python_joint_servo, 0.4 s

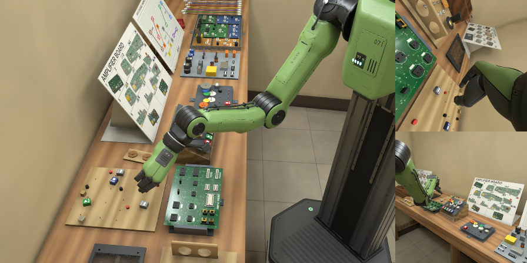R joints 35 0 77 -62 -52, 709 -188 107, 37 -47 -80, 78 63 -1, 14, tips 15 26 125, 15 67 126, 7 44 74, -10 40 66. Torso joints 714. Base. Camera 959 506 894, -40 -65 -64, -84 54 -2
arm.servo_j([0.608, 0.001, 1.345, -1.076, -0.902])
arm.gripper.move(0.014)
arm.move_thumb(0.015, 0.026, 0.125)
arm.move_index(0.015, 0.067, 0.126)
arm.move_middle(0.007, 0.044, 0.074)
arm.move_ring(-0.010, 0.040, 0.066)
torso.move(0.714)
base.move(0.000, 0.000, 0.000)

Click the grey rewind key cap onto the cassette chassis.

arm.servo_j([0.612, 0.001, 1.243, -0.974, -0.902])
arm.move_thumb(0.015, 0.027, 0.124)
arm.move_index(0.015, 0.066, 0.126)
arm.move_middle(0.006, 0.043, 0.074)
